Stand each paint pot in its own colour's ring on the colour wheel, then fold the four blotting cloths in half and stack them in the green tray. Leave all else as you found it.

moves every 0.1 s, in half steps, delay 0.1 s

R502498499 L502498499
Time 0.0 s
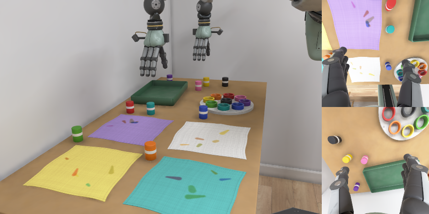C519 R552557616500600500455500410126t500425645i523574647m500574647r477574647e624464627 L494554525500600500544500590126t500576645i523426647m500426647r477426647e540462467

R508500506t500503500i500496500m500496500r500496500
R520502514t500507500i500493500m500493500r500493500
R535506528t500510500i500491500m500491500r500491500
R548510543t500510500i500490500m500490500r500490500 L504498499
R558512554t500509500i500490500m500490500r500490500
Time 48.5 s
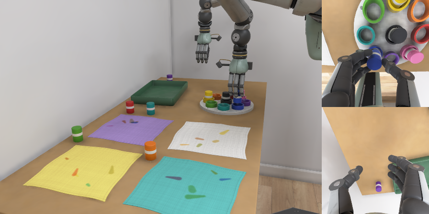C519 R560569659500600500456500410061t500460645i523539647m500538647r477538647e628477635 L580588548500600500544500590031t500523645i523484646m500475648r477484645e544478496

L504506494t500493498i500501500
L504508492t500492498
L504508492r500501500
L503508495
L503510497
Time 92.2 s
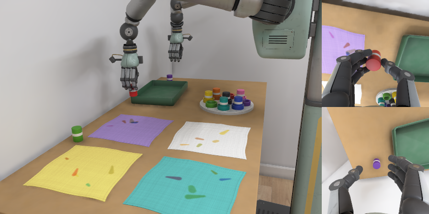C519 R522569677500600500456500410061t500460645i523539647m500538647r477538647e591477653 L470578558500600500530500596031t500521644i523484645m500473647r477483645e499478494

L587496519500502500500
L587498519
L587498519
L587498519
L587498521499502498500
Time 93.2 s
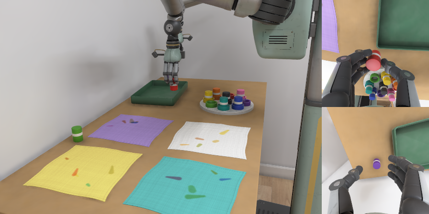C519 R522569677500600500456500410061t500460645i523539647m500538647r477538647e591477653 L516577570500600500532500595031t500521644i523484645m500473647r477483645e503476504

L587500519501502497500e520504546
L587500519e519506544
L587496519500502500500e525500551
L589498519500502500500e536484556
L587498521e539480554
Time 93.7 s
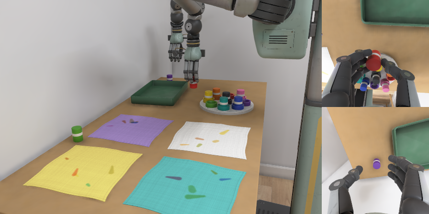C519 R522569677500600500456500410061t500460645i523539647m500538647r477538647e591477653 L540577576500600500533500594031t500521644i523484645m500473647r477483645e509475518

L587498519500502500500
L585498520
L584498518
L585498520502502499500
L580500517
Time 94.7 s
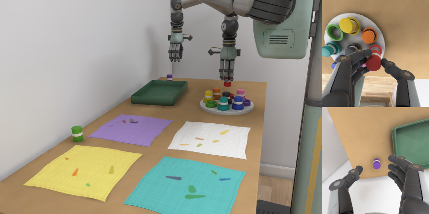C519 R522569677500600500456500410061t500460645i523539647m500538647r477538647e590477653 L579582586500600500536500593031t500521644i523484645m500473647r477483645e530480542

L504528499
L501520497e497524503
L501510496e494520500
hold
hold
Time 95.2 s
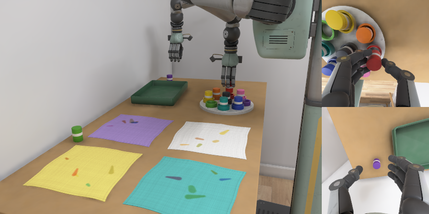C519 R522569677500600500456500410061t500460645i523539647m500538647r477538647e590477653 L580588586500600500536500593031t500522644i523484645m500474647r477484645e529485543

hold
L501500497
L501504496
L500508494
L497508492
L498510494
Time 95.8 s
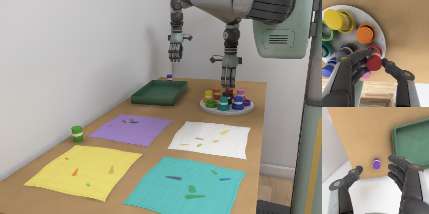C519 R522569677500600500456500410061t500460645i523539647m500538647r477538647e590477653 L579590586500600500536500593031t500522644i523484645m500474647r477484645e529486543

L501510496
L501510497
L501508497
L501508497
L501510497
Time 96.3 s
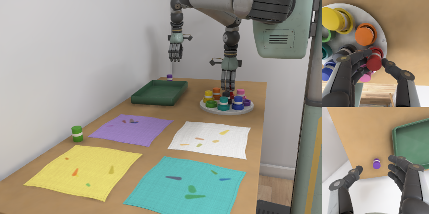C519 R522569677500600500456500410061t500460645i523539647m500538647r477538647e590477653 L579593586500600500536500593031t500522644i523484645m500474647r477484645e529488543

L501510496
L501510496
L501510497
L501510497
L501498497
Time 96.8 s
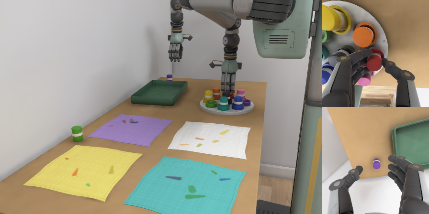C519 R522569677500600500456500410061t500460645i523539647m500538647r477538647e590477653 L579595585500600500536500593030t500522644i523484645m500475646r477484644e529490544

hold
L499498498t500489497m500514497r500501501
hold
hold
hold
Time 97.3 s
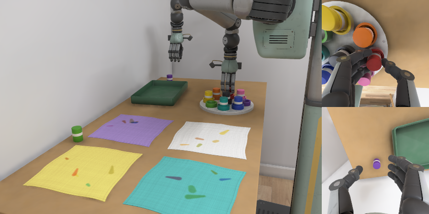C519 R522569677500600500456500410061t500460645i523539647m500538647r477538647e590477653 L579595585500600500536500593031t500522645i523484645m500474647r477484645e529489544

Lt500492498m500512497
Lt500497499m500505499r500501500
Lt500501500m500499500r500499500
Li500499500
Li500498500m500499500r500498500
Lt500501500m500499500
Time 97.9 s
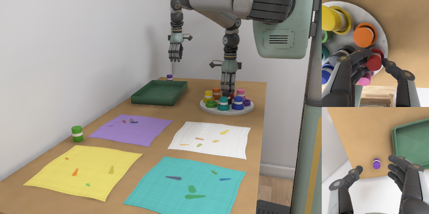C519 R522569677500600500456500410061t500460645i523539647m500538647r477538647e590477653 L579595585500600500536500593034t500524645i523483645m500472647r477483646e529489544

Lt500503500i500497500m500498500r500497500
Lt500507500i500492501m500494500r500491501
Lt500510500i500488502m500491500r500487501
Li500489502m500494500r500488501
Li500492501m500498500
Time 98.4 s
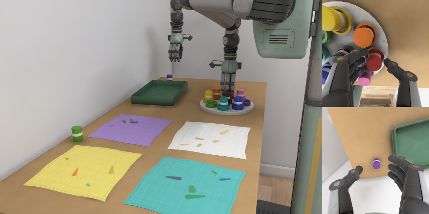C519 R522569677500600500456500410061t500460645i523539647m500538647r477538647e590477653 L579595585500600500536500593050t500532645i523472646m500465647r477471647e529489544

Lm500501500
Lm500502500r500498500
hold
Li500499500
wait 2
L501490497t500503500i500497500m500498500r500497500
L501480497t500506500i500494500m500495500r500494500
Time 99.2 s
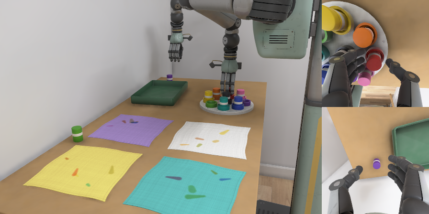C519 R522569677500600500456500410061t500460645i523539647m500538647r477538647e590477653 L579594586500600500536500593051t500535645i523467647m500466647r477467647e529489544

L501472497
L501464496i500496500
L498454494
L493450492
L478450484
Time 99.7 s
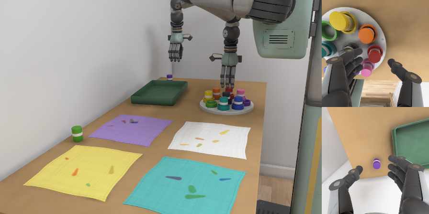C519 R522569677500600500456500410061t500460645i523539647m500538647r477538647e590477653 L579584585500600500536500593061t500540645i523461646m500462647r477462647e528483541

L462456475
L445472462500492500500
L432488453500484500500e451474443
L421496448500478500500e452468434
L419496447500474500500e450478428
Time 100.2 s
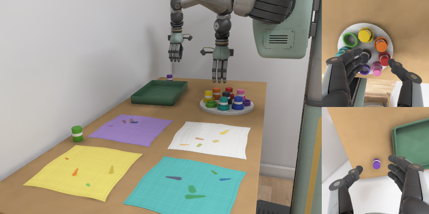C519 R522569677500600500456500410061t500460645i523539647m500538647r477538647e590477653 L563578575500600500526500596061t500540645i523461646m500462647r477462647e516475527

L418498445500472500500e449492424
L416498444500474500500
L417498441500474500500
L418498443500474500500
L418500443498474501500
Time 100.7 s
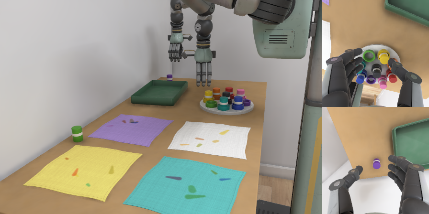C519 R522569677500600500456500410061t500460645i523539647m500538647r477538647e590477653 L540578561500600501501499600061t500540645i523461646m500462647r477462647e503474505

L416498444498474501500
L418498445500472500500
L416498444500472500500
L416498444500474500500e489502424
L416498444501474502500e495498428
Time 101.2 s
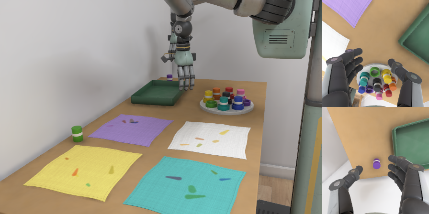C519 R522569677500600500456500410061t500460645i523539647m500538647r477538647e591477653 L517578546501600500476500597061t500540645i523461646m500462647r477462647e498475482

L418498445501474502500
L418498445498474501500
L416498446498472501500
L416498446500472500500
L416498444500474500500
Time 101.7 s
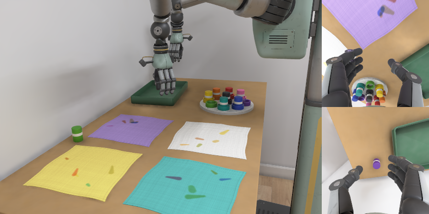C519 R522569677500600500456500410061t500460645i523539647m500538647r477538647e591477653 L494577532500600500453500588061t500540645i523461646m500462647r477462647e498476464

L418498445501474502500
L418498445501474502500e505502471
L416498444499474503500
L416496446499472503500
L418498445500472500500
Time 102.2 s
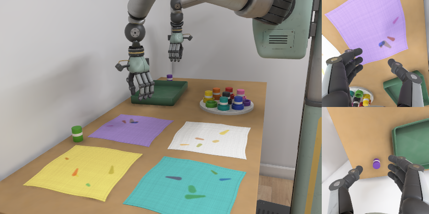C519 R522569677500600501456500410061t500460645i523539647m500538647r477538647e591477653 L471577517500600500432500574061t500540645i523461646m500462647r477462647e499478454

L418498445500474500500
L416498446501474502500
L419498447501474502500
L419498447498474501500
L419498447498474501500
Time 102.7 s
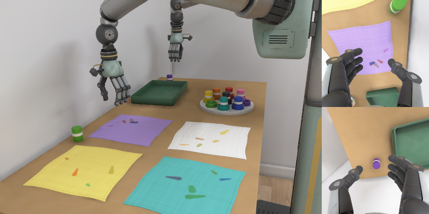C519 R522569677500600501456500410061t500460645i523539647m500538647r477538647e591477653 L448577503501600500416500555061t500540645i523461646m500462647r477462647e498481454

L419498447499474503500
L422498450501474502500
L427496453501476502500
L435498457498478501500
L442502460498480501500
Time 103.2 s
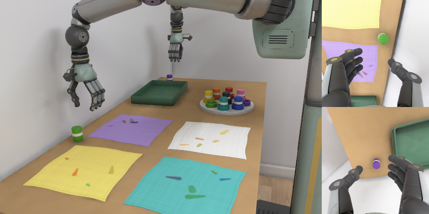C519 R522569677500600501456501410061t500460645i523539647m500538647r477538647e591477653 L427577490501600500406501534061t500540645i523461646m500462647r477462647e495486466

L453512467501488502500
L461520473501494502500e496558575
L475524483499498503500e500552555
L491524492e501540529
L497526497t500503500e502534518
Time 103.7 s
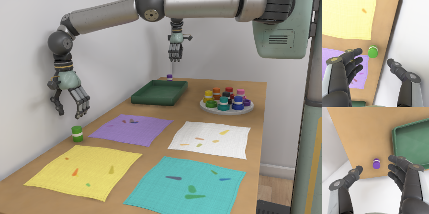C519 R523569677499600501456500410061t500460645i523539647m500538647r477538647e591477653 L418582484499600500404499529058t500537645i523461646m500462647r477462647e494497479

L499530498t500505500
L502522499
L503510503t500506499
L505508503t500508499
Lt500509499
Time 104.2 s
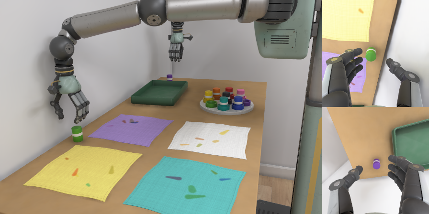C519 R523569677500600501456500410061t500460645i523539647m500538647r477538647e590478653 L417585484497600500404497528056t500535645i523461646m500462647r477462647e494500479

Lt500511499
Lt500512498
Lt500513498
Lt500513498
Lt500513498
L505504503t500513498
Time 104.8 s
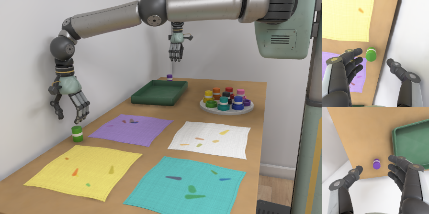C519 R523569677500600501456500410061t500460645i523539647m500538647r477538647e590478653 L417585483497600501404496528059t500538645i523461646m500462647r477462647e494500479

L505504503t500514498
L509504501497492492500
L511502501499480492500
L511502496499472492500t500513498
L513500489497466492500
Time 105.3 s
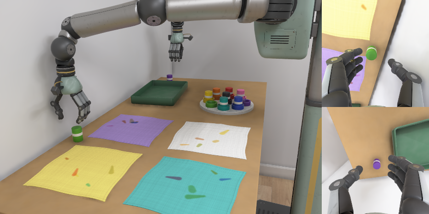C519 R523569677500600500456500410061t500460645i523539647m500538647r477538647e590478653 L418586485497600501402496517062t500541645i523461646m500462647r477462647e494500478

L516500490499462492500
L520498489501462491500t500509498
L522498490501464491500t500505498e500502506
L525496494500464494500t500499500e500494494
L523494494501464496500t500492501e497488486
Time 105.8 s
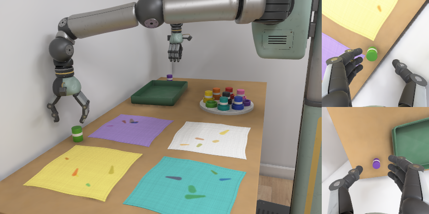C519 R522569677500600501456501410061t500460645i523539647m500538647r477538647e591477653 L419586483500600501401501484071t500551643i523461646m500462647r477462647e494500477

L521494495501464497500t500491502e500494487
L518498496499464498500
L512502498500466500500t500495501
L506502500502466499500e500506506
L504500501502466499500
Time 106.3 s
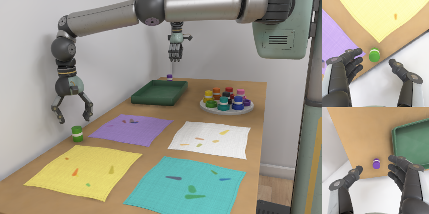C519 R522569677500600501456500410061t500460645i523539647m500538647r477538647e591477653 L421586482502600502412502453062t500541645i523461646m500462647r477462647e494499474

L501498504500466500500
L501500504500466500500e499518530
L501500504500474500500
L502500499500484500500
L504500499500492500500
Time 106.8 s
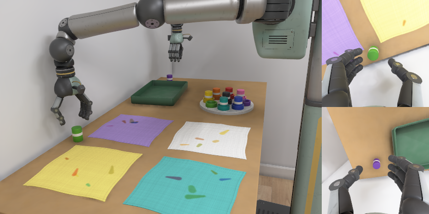C519 R522569677500600501456500410061t500460645i523539647m500538647r477538647e591477653 L420586483502600502427503432061t500541645i523461646m500462647r477462647e494502479

hold
L506498500
hold
hold
L507504502
L508512504
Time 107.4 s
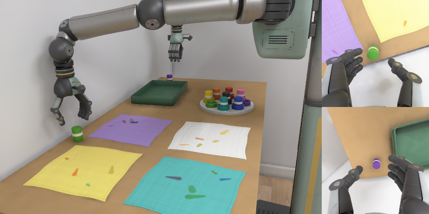C519 R522569677500600501456500410061t500460645i523539647m500538647r477538647e591477653 L419587483502600502428503431061t500541645i523461646m500462647r477462647e494502480

L508522506498500501500
L509528508
L509532508499500503500
L507532502
L506528498499500503500
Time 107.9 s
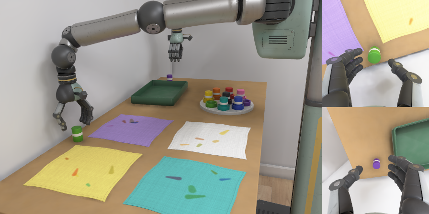C519 R522569677500600501456500410061t500460645i523539647m500538647r477538647e591477653 L420594485501600501428502431061t500541645i523461646m500462647r477462647e495507482

L508522499
L506512500
hold
hold
hold
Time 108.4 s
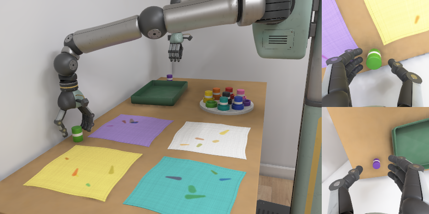C519 R522569677500600501456500410061t500460645i523539647m500538647r477538647e591477653 L420599485500600501428501431061t500541645i523461646m500462647r477462647e495509482

hold
Li500501500m500501500r500501500
Lt500496500i500504500m500504500r500504500
Lt500492500i500508500m500508500r500508500
Lt500489500i500510500m500510500r500510500
Lt500488500i500511500m500511500r500511500
Lt500488500i500512500m500512500r500512500
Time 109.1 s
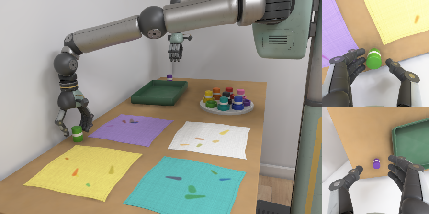C519 R522569677500600501456500410061t500460645i523539647m500538647r477538647e591477653 L420598485500600501428501431042t500531645i523471647m500471647r477471647e495509482

Lt500497500i500501500m500502500r500502500
Lt500493498i500503499m500505499r500504499
Lt500489497i500505499m500507498r500505499
Lt500487496i500507498m500508497r500507498
Li500505499m500509498
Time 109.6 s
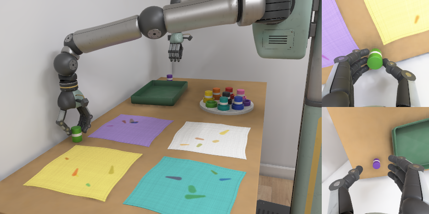C519 R522569677500600501456500410061t500460645i523539647m500538647r477538647e591477653 L420598485500600501428501431031t500523644i523480646m500475647r477481646e495509482

Lt500490497i500504499m500512497r500504499
Lm500514497
Li500503500
Lt500491497m500515496r500501500
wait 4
L508490497
L508480497
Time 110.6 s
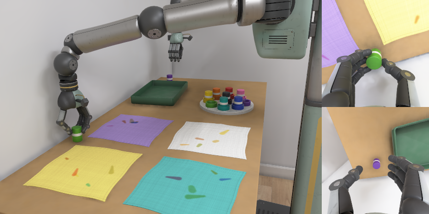C519 R522569677500600501456500410061t500460645i523539647m500538647r477538647e591477653 L420598485500600501428501431030t500522644i523483645m500474647r477485645e495509482

L508470499
L508464499500502500500
L508454499
L511448501500502500500e499462485
L521444506500504500500e498442456
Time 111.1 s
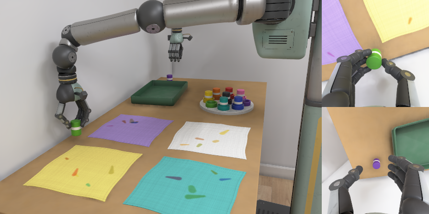C519 R522569677500600501456500410061t500460645i523539647m500538647r477538647e591477653 L420589485500600501427501432030t500522644i523483645m500474647r477485645e494501479

L535446511e500442437
L554460522500504500500e505454422
L568476532500504500500t500491498i500503499m500515496r500501500e510462429
L577488540500506500500e512472441
L582494544499506498500e512482454
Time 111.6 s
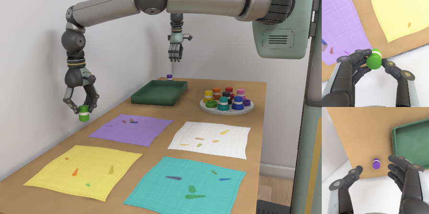C519 R522569677500600501456500410061t500460645i523539647m500538647r477538647e591477653 L431579491499600500425500434030t500522644i523483645m500474647r477485645e496488457

L584498543499506498500e509492465
L582500544t500489497i500503499m500515496e509484476
L582498544502504499500e506480487
L582498542502506499500
L582498542501506497500
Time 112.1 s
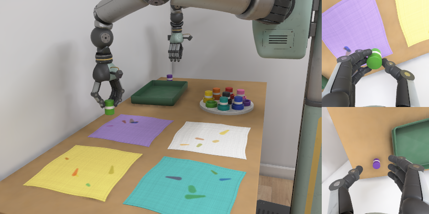C519 R522569677500600501456500410061t500460645i523539647m500538647r477538647e591477653 L452579503499600500422499438030t500522645i523483645m500475647r477486645e499484449

L580498543
L580500543500504500500t500491497e499492509
L580498543500506500500i500502499e499482515
L582496542e497484522
L582498542499504498500e494494525
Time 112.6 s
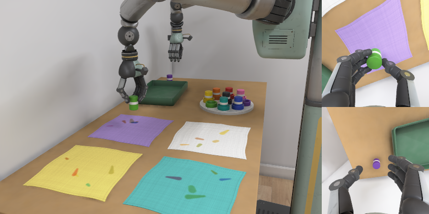C519 R522569677500600501456500410061t500460645i523539647m500538647r477538647e591477653 L474579514499600500419500441030t500522645i523483645m500475647r477486645e499481450

L579500541502506499500e494498525
L579498541502506499500
L580498543500506500500
L582498542
L580498543499504498500
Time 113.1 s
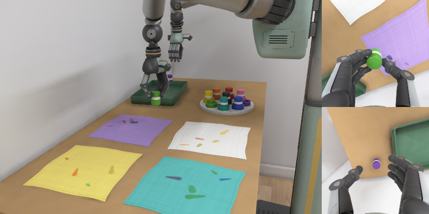C519 R522569677500600501456500410061t500460645i523539647m500538647r477538647e591477653 L495579526499600500416499445030t500522645i523483645m500475647r477486645e497480459

L579498541501506497500
L579498541502506499500e496494556
L581498540e499488566
L580498543500504500500e503478577
L577498542500506500500e507476578
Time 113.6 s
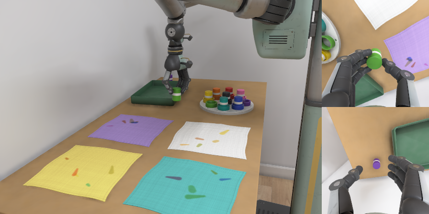C519 R522569677500600501456500410061t500460645i523539647m500538647r477538647e591477653 L517579537500600500414500448030t500522645i523483645m500475647r477486645e497477475

L579498541e509486577
L581498540502504499500e511500576
L577498540501506497500e512506574
L574500538e517504575
L569500536500504500500
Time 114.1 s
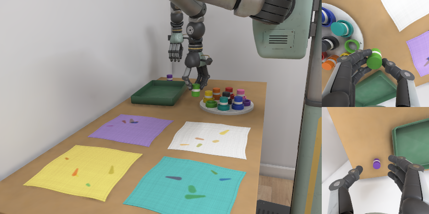C519 R522569677500600500456500410061t500460645i523539647m500538647r477538647e591477653 L537579549500600500412500453030t500522645i523483645m500475647r477486645e500476497

L563502531500504500500
L553510525502504499500
L542518518
L527526512502502499500
L513530506
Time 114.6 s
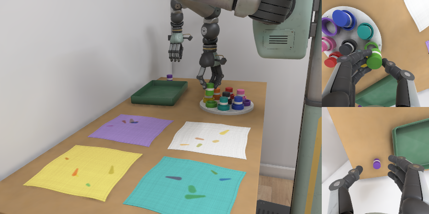C519 R522569677500600500456500410061t500460645i523539647m500538647r477538647e590477653 L552582557500600500411500455030t500522645i523483645m500475647r477486645e505479511

L506526500500502500500
L501518497
L501510497
hold
hold
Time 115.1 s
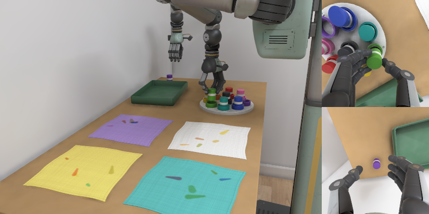C519 R522569677500600500456500410061t500460645i523539647m500538647r477538647e590477653 L553588557500600500410500456030t500522645i523483645m500475647r477486645e505483513

hold
L501500497
L502504499
L502508499
L502510499
L501510497
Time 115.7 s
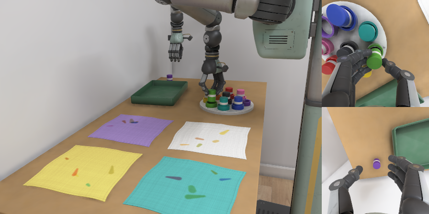C519 R522569677500600500456500410061t500460645i523539647m500538647r477538647e590477653 L553590558500600500410500456030t500522645i523483645m500475647r477486645e505484514

L501510497
L501510497
L501510497
L499510498
L499510498
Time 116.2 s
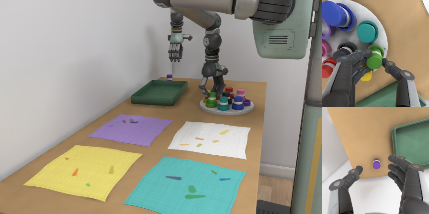C519 R522569677500600500456500410061t500460645i523539647m500538647r477538647e590477653 L553593558500600500410500456030t500522645i523483645m500475647r477486645e505487514

L501510497
L503510497
L501510497
L501510497
L501498497
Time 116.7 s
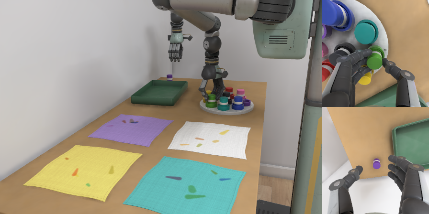C519 R522569677500600500456500410061t500460645i523539647m500538647r477538647e590477653 L553595558500600500410500456030t500523645i523484645m500475647r477486645e505489515

hold
hold
hold
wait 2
Lt500493498m500509498
Lt500498500i500501500m500502500
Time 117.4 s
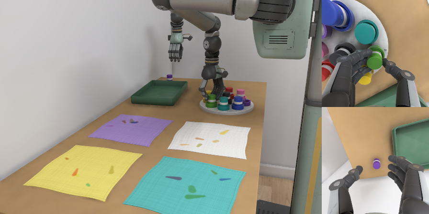C519 R522569677500600500456500410061t500460645i523539647m500538647r477538647e590477653 L553595558500600500410500456031t500523645i523484645m500475647r477486645e505489515

Lt500501500i500499500m500499500
Lr500499500
Lt500501500i500499500m500499500r500498500
Lt500501500i500498500
Lt500504500i500496500m500496500r500496500
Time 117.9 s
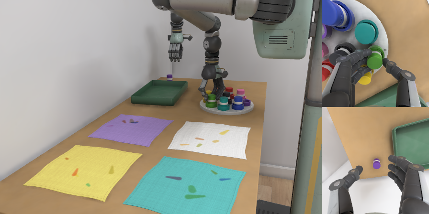C519 R522569677500600500456500410061t500460645i523539647m500538647r477538647e590477653 L553595558500600500410500456035t500525645i523482645m500473647r477484645e505489515

Lt500508500i500490501m500494500r500488501
Lt500509499i500487501m500492499r500485501
Lt500507499i500489501m500496499r500488501
Lt500504500m500499499r500493501
Lr500496501
